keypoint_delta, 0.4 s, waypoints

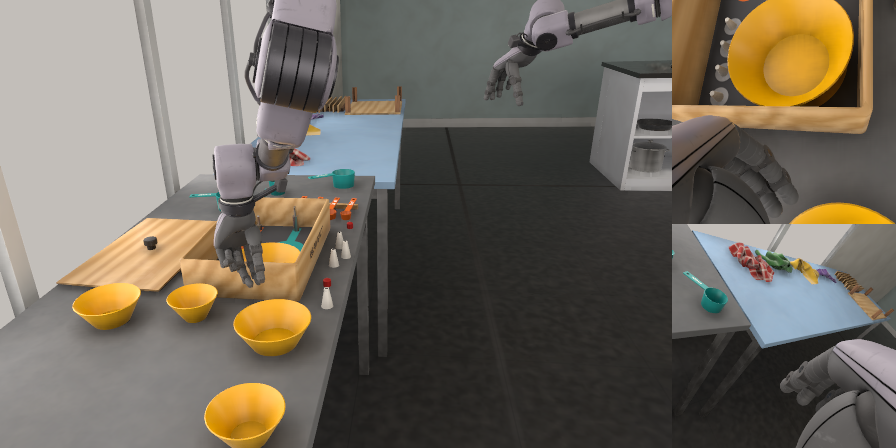R 430 233 1376, 0 100 0, -38 0 93, 96, tips 15 -12 123, 26 105 124, 5 106 125, -16 106 122, -40 102 103. L -169 470 877, 28 85 -45, 44 -53 -72, 27, tips 15 -26 124, 22 -68 125, 5 -67 125, -11 -40 66, -27 -37 59. Base. Camera 573, -1 38 92, 100 4 0

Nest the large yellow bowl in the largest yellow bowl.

R500500500 L498550495502497497498502503t500500500i500500500m500500500r500499499l499500500 B500500500
